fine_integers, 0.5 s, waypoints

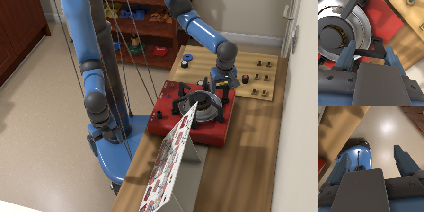R 403 -486 146, 4 -4 -100, -34 -94 2, 94. L 609 0 158, -14 11 -98, 65 76 0, 63. Base. Camera 1166 -1031 1259, -46 52 -71, 80 60 -8
40266,-48637,14613,30664,-5356,682,9400,60853,-50,15810,-10217,-27895,-876,6342,0,0,0

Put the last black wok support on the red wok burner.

40247,-48686,14597,30670,-5357,685,9400,60798,49,13334,-10237,-27890,-898,5366,-14,-24,0
